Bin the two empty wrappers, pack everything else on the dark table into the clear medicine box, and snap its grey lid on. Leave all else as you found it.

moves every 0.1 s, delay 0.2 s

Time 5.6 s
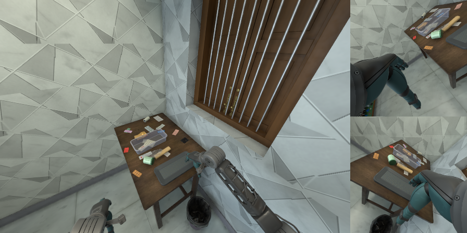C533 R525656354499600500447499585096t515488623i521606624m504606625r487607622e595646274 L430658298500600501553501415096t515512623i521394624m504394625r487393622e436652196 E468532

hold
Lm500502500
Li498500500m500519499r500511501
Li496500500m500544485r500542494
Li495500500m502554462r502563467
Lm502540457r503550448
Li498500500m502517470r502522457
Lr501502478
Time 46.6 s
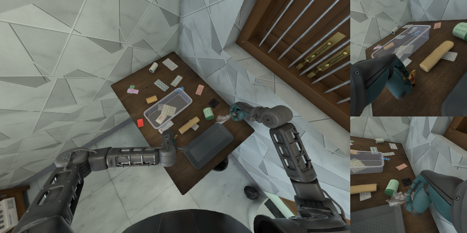C569 R576652310473596489495510599000t517535606i520548607m507545563r490543556e622625208 L496678285520598505530499404000t518463606i519449608m507456564r490458556e404620248 E494569

L500454501i501505497e500488511
L501459501e501489511
L501467501
L500479500
L500490500
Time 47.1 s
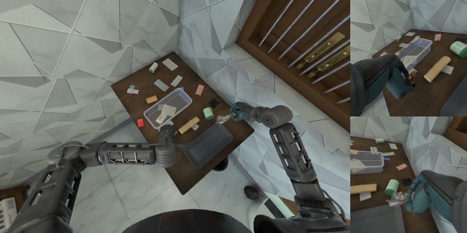C569 R576652310473596489495510599000t517535606i520548607m507545563r490543556e622625208 L496654285519598505529499404000t518463606i519449608m507455562r490457556e403615253 E494569

hold
hold
hold
B498499499
B492496497
B483490495
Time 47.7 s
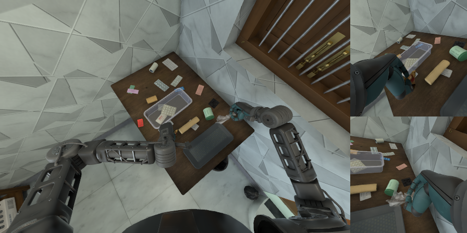C569 R576652310473596489495510599000t517535606i520548607m507545563r490543556e622625208 L496652285519598505529499404000t518463606i519449608m507455562r490457556e404614254 E494569

B473484492
B463479489
B455475486
B449471483
B445467482
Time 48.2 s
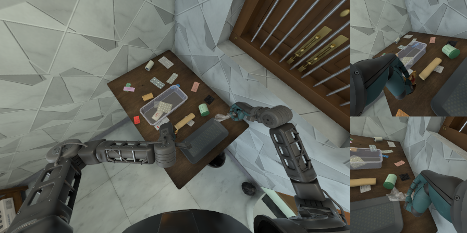C569 R576652310473596489495510599000t517535606i520548607m507545563r490543556e624625205 L496652285519598505529499404000t518463606i519449608m507455562r490457556e405614252 E494569

B442463480
B439461480
B438460479
B439459480
B442459480
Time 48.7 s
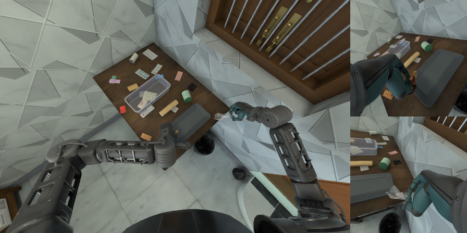C569 R576652310473596489495510599000t517535606i520548607m507545563r490543556e624625204 L497652285519598505529499404000t518463606i519449608m507455562r490457556e406614252 E494569

B446461481
B451464483
B457467485
B464472487
B472477490
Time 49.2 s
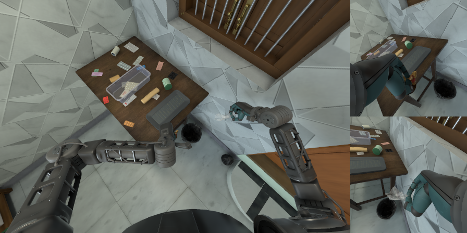C569 R576652309473596489495510599000t517535606i520548607m507545563r490543556e624625206 L497652285519598505530499404000t518463606i519449608m507455562r490457556e406614253 E494569

B480484493
B489491496
hold
hold
hold
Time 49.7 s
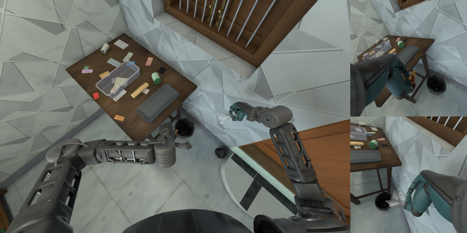C569 R576652309473596489495510599000t517535606i520548607m507545563r490543556e622625208 L497652284519598505530499404000t518463606i519449608m507455562r490457556e403614254 E494569

hold
hold
hold
hold
hold
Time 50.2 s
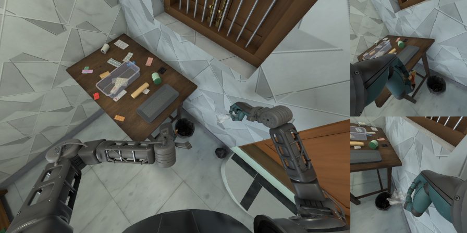C569 R576652310473596489495510599000t517535606i520548607m507545563r490543556e622625208 L496652285519598505529499404000t518463606i519449608m507455562r490457556e403614254 E494569

hold
R492502506500494500500 L505501508
R482505514500487500500 L511503518499500499500
R470508525500478500500 L521506533499501497500
R461512532500472500500 L529508545498501496500
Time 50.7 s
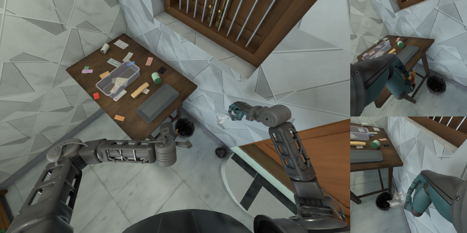C569 R573654312474596487487510599000t517535606i520548607m507545563r490543556e622624212 L498653288520598504530498404000t518463606i519449608m507455562r490457556e405614255 E494569

R457520534500468500500 L533510552498501496500e531498517
R459528532500468501500 L534512554498501496500t501493497i502507496e534496518
R463541528500472501500 L533521551498501496500t501492496i502508495e534499514
R468552523500477501500 L530532546498501495500t501491495i500509494e535504508
R474561518500483500500 L525544537t501490495i499509494e532508502
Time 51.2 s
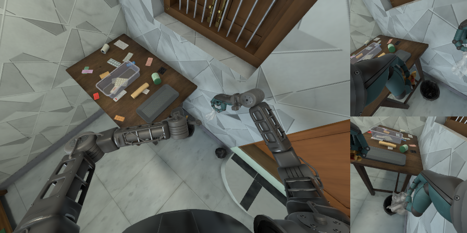C569 R554665327483595475441510580000t517535606i520548607m507545563r490543556e613627238 L514659312526597500528492404000t518463606i522450608m507455562r490457556e420614262 E494569

R479565514501488500500 L519554528499500498500t502489494i502511493e530511497
R484568511501490500500 L512562517500500499500e527515493
R487568509501491500500 L507565510e523516490
R489564509501492500500 L502565503e521517488
R489560508501493500500 L500562501e522516487
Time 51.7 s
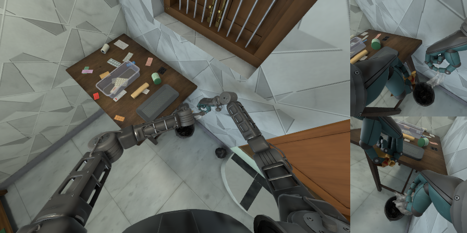C569 R544697334489595472424510564000t517535606i520548607m507545563r490543556e595632250 L523685325529596498527490404000t517463606i519449608m507455562r490457556e435620261 E494569

R492548506500494500500 L499562499e525515486
R494536504500495499500 L500560499e530513486
R498520502 L500550498
R500509501 L500535499
L500519499
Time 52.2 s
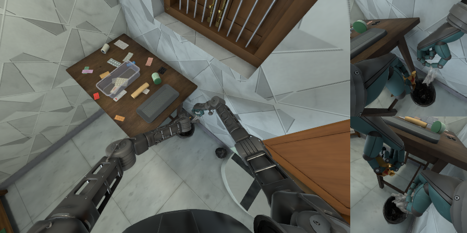C569 R540719337492596472418510556000t517535606i520548607m507545563r490543556e579630261 L523716325529596498527490404000t517463606i519449608m507455562r490457556e448626255 E494569

Lt501491496i502508495r500499500
Lt501495498i501505497
hold
L499500500
hold
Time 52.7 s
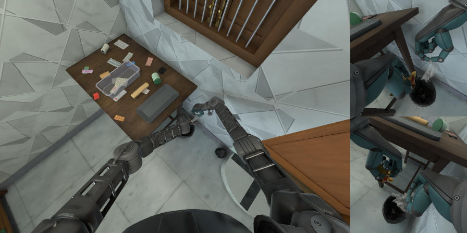C569 R540719337492596472418510556000t517535606i520548607m507545563r490543556e578630262 L523719325529596498527490404000t517463606i519449608m507455562r490456556e452627253 E494569

hold
L500500501
hold
hold
L500500500
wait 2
L500501500
R500503500e499503500 L500503500
R500507500e499507500 L500507500e500506501
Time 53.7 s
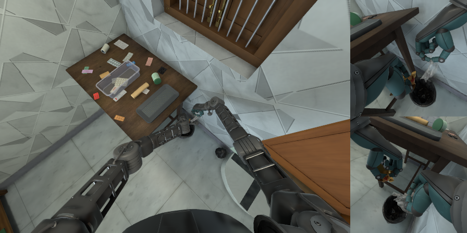C569 R540719337493596472418510556000t517535606i520548607m507545563r490543556e578630261 L523719325529596498527490404000t517463606i519449608m507455562r490456556e452627253 E494569

R500512499e499512500 L500511500e499511501
R500515500e500516500 L500515500e499515501
R500520500e500520500 L500520499e499520500
R500523500e499522501 L500524499e501523500
R500527500e497521503 L500527500e504523498
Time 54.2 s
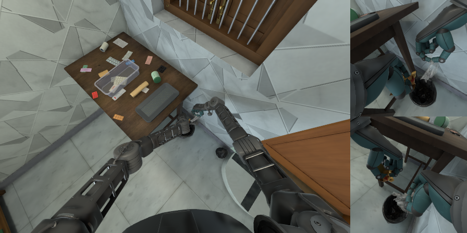C569 R540719337493596472418510556000t517535606i520548607m507545563r490543556e578630262 L523719325529596498527490404000t517463606i519449608m507455562r490456556e452627253 E494569

R500527500e496520503 L500527500e505523498
R500524500e498521502 L500524500e502522499
R500521501e500522500 L500521500e500521500
R500521500e500522500 L500521501e500522501
R500522500e500522501 L500522501e500522500
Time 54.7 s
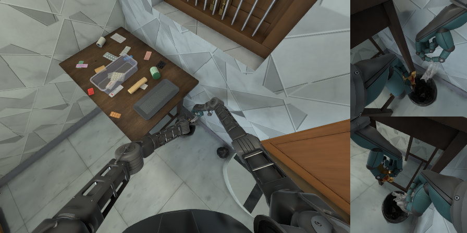C569 R540721337493596472418510556000t517535606i520548607m507545563r490543556e577630262 L523721325529596498527490404000t517463606i519449608m507455562r490456556e454627253 E494569

R500523500e499522501 L500523500e501522500
R500522500e500522500 L500522500e500522500
R500521500e501522500 L500521500e499522500
R500522500e500522500 L500522500e500522500
R500522501e499522501 L500522500e499522500
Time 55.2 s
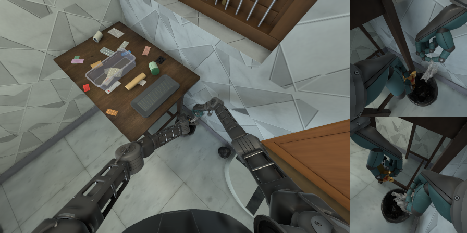C569 R540721337493596472418510556000t517535606i520548607m507545563r490543556e577630262 L523721325529596498527490404000t517463606i519449608m507455562r490456556e454627253 E494569

R500521500e500523500 L500521500e499522500
R500521500e501522499 L500520500e499522500
R500521500e501522500 L500521500e499522500
R500523500e499522501 L500523500e501522500
R500522500e500522500 L500523500e500522500
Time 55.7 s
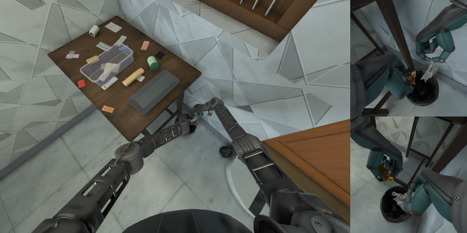C569 R540721337493596472418510556000t517535606i520548607m507545563r490543556e577628263 L523721325529596498527490404000t517463606i519449608m507455562r490456556e454626253 E494569

R500521500e500522500 L500522500e499522500
R500522500e500522500 L500522500e500522500
R500522500e500522500 L500521500e499522500
R500522500e500522500 L500522500e500522500
R500521500e501522500 L500521500e499522501
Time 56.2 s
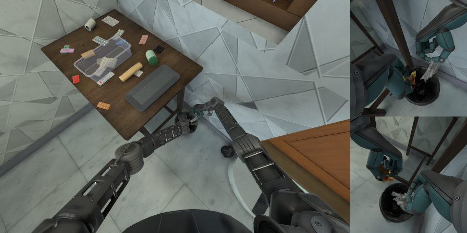C569 R540721337493596472418510556000t517535606i520548607m507545563r490543556e576630263 L523721325529596498527490404000t517463606i519449608m507455562r490456556e454627253 E494569

R500522500e501522500 L500522500e499522501
R500522500e500523500 L500522500e500522500
R500522500e500522500 L500522500e500522500
R500522500e500522500 L500522500e500522500
R500522500e500522500 L500522500e500522500
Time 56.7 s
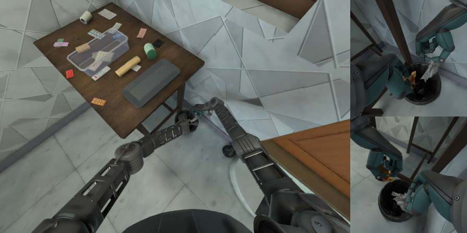C569 R540721337493596472418510556000t517535606i520548607m507545563r490543556e577628262 L523721325529596498527490404000t517463606i519449608m507455562r490456556e454626253 E494569

R500522500e499522500 L500522500e500522500
R500521500e500522500 L500521500e499522500
R500521500e501522499 L500520500e499522500
R500518500e503523498 L500519500e497522501
R500515500e505523496 L500515500e495521502
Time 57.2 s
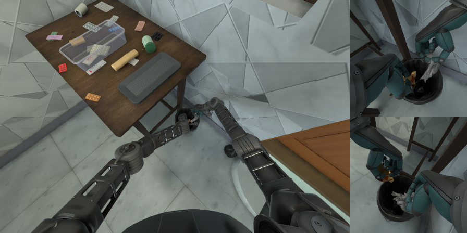C569 R540721337493596472418510556000t517535606i520548607m507545563r490543556e577630262 L523721325529596498527490404000t517463606i519449608m507455562r490456556e453627253 E494569

R500511500e504517497 L500511500e496515502
R501507500e502509499 L500506500e498508501
R500503500
hold
hold
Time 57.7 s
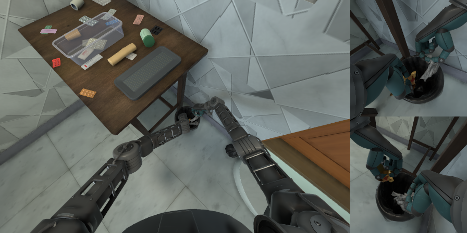C569 R540719337493596472418510556000t517535606i520548607m507545563r490543556e578630261 L523719325529596498527490404000t517463606i519449608m507455562r490456556e452627253 E494569

hold
L500501500
R500500500
R500497504501499500500 L503498506501500499500
R500494510503499500500 L505494512503500498500
R500491516505500500500 L508491519506500498500
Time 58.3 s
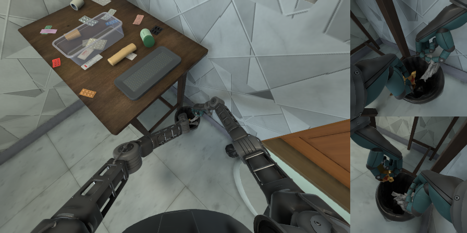C569 R540719337493596472418510556000t517535606i520548607m507545563r490543556e578630262 L523719326529596499527490404000t517463606i519449608m507455562r490456556e452627254 E494569

R500490520506500500500 L508490522507500498500
R499490519506500501500 L509490521507500498500
R499491516505500501500 L508491518506500498500
R500494510t501504499i501496497m500500501r500500502 L505495512t500500501i500499500m500500502r500501501
Rt499490507i497515507m500499506r500499505 L502498505501500499500t499513507i498484506m500501507r500503506
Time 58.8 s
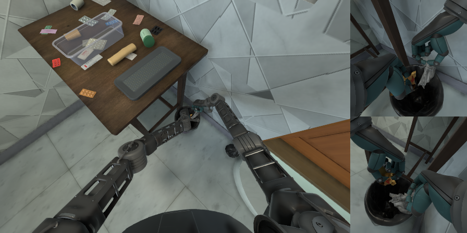C569 R540714346492598481418504557000t517535606i520548607m507545563r490543556e577627265 L527714336533594508527499404000t517463606i519449608m507455562r490456556e459624254 E494569

Rt498478509i495533509m500498508r500497509 Lt496525509i496470508m500503508r500502506
R499501499t497479508i494534508m500500506 Lt497522507i496471507m500501508r500503507
Rt499483503m500500506r500499505 Lt499516502m500500506r500501505
Rt499492501i499508500
Lt500503500
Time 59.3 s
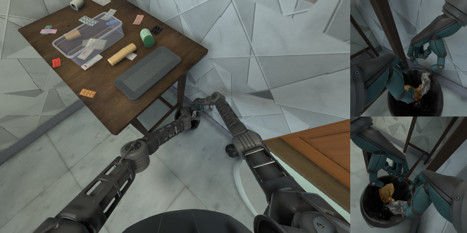C569 R539714347492598481418504557035t514513615i515582617m507544572r490540565e576627266 L528714337534594509527500404035t514487615i515418617m507457573r490460564e461623255 E494569

Rt500499500
Rt501500500 Lt500500501
Lt501500500
hold
hold
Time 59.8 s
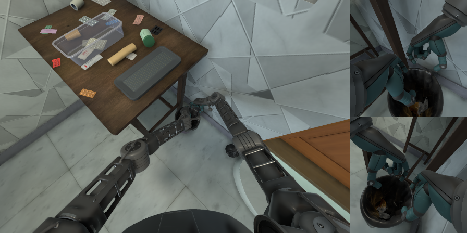C569 R539714347492598481418504557040t515509615i515584616m507543574r490540566e576627266 L528714337534594509527500404039t515491616i515416617m507457574r490460566e461623255 E494569

hold
hold
hold
hold
hold
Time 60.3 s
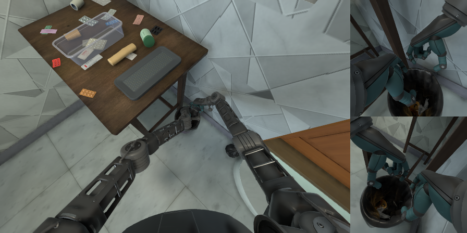C569 R539714347492598481418504557040t515509615i515584616m507543574r490540566e576627266 L528714337534594509527500404039t515491615i515416617m507457574r490460566e461623255 E494569

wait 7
R500499500
R500497500 L500498500e499497501
R500495500e501495499 L500494500e499494501
R500491500e501490499 L500490500e499490500
R500487500e500486499 L500487500e500486499
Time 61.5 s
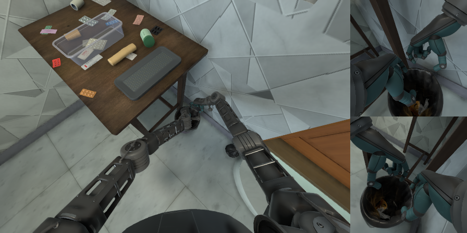C569 R539713347492598481418504557040t515509615i515584616m507543574r490540566e576627266 L528713337534594509527500404039t515491615i515416617m507457574r490460566e460623255 E494569

R500483500e500483499 L500484500e501483500
R500481500e500481499 L500481500e500480500
R500478500e502480498 L500477500e497479501
R501474500e504480497 L499474500e494479501
R500474500e504479497 L499474500e495478501
